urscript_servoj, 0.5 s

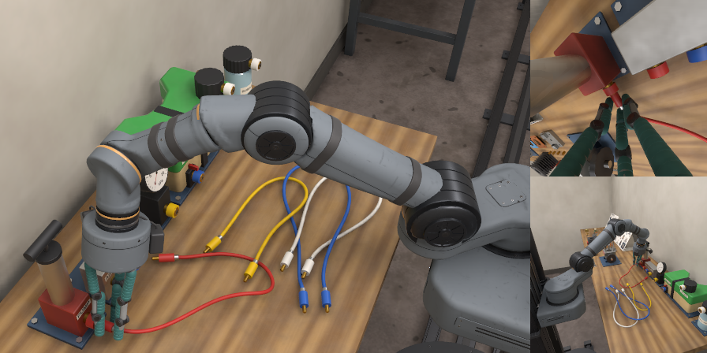R joints -44 23 51 68 6 65 158, 610 381 46, 0 35 -94, 23 -91 -34, 20. Torso joints 676. Base. Camera 162 832 989, 26 -65 -71, -92 -39 1
servoj([-0.7724, 0.4055, 0.8962, 1.1810, 0.0975, 1.1370, 2.7552])
rq_move(215)
set_torso([0.676])
set_base([0.000, 0.000, 0.0000])

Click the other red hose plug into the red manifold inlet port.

servoj([-0.7727, 0.4023, 0.8949, 1.1813, 0.0917, 1.1467, 2.7600])
rq_move(181)
set_base([0.000, 0.000, 0.0004])
